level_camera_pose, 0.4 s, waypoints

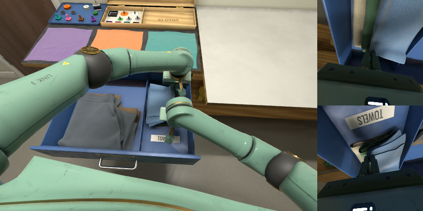R 60 572 273, 0 92 38, -100 -3 7, 6. L 71 574 425, -2 98 19, -100 -4 8, 4. Base. Head 11 60. Camera 1306, 0 87 50, 100 0 0
R515643318500592538400497507006 L518643356498598519400496508004 B500500500 E500500

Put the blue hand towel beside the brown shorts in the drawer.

R515643318500592538400497507045 L518644356498598519400497508044 E499500
